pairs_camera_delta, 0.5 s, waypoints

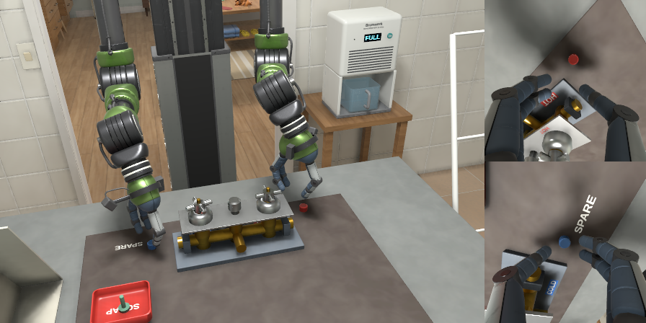R -205 157 996, 0 83 56, -61 -45 66, 40, tips 0 -29 146, 12 28 147, -12 28 147. L 123 61 1057, -2 83 55, 79 34 -50, 40, tips 0 29 145, 12 -28 147, -12 -27 146. Base. Camera 693, -4 -86 -51

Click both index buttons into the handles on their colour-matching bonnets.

R: position x=+0 y=+0 z=+0 grip=+1 thumb thumb_x=+0 thumb_y=-1 thumb_z=+0 index index_x=+0 index_y=+0 index_z=+0 middle middle_x=+0 middle_y=+0 middle_z=+0 | L: position x=+28 y=+23 z=+35 rotation rx=-0.3 ry=-4.2 rz=-2.8 grip=-1 thumb thumb_x=+0 thumb_y=-1 thumb_z=+0 index index_x=+0 index_y=+0 index_z=+0 middle middle_x=+0 middle_y=+0 middle_z=+0
